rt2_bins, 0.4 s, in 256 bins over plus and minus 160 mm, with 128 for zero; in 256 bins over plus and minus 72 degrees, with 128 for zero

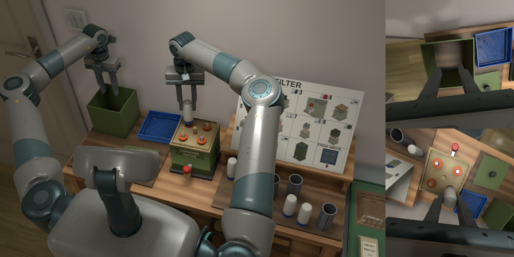R 651 107 257, 0 0 -100, -28 96 0, 35. L 696 467 198, 0 0 -100, 6 -100 0, 46. Base. Camera -257 -295 1175, 64 27 -72, 35 -94 -4

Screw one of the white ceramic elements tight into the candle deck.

0 128 128 128 128 128 47 198 128 128 128 128 128 128 164 128 128 128
